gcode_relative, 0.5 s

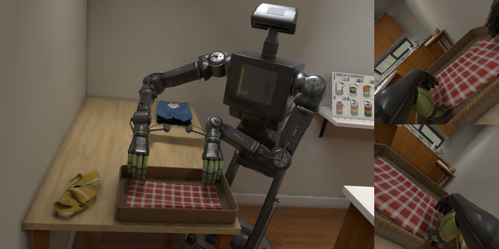R 563 -206 61, 23 18 -96, 74 60 29, 52, tips 15 13 124, 21 80 125, 4 80 125, -12 81 122, -28 83 109. L 411 -13 62, 25 16 -96, -82 -49 -29, 52, tips 15 -13 124, 21 -80 125, 4 -81 125, -13 -81 122, -28 -83 109. Base. Camera 1423 461 722, -80 -47 -38, -54 83 13

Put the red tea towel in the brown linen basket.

T1 G91 G1 X-1.6 Y-1.9 Z6.0 A0.2 B-0.4 C0.0 S51.9
T2 G91 G1 X-1.0 Y-1.3 Z4.9 A0.0 B0.0 C-2.0 S52.2
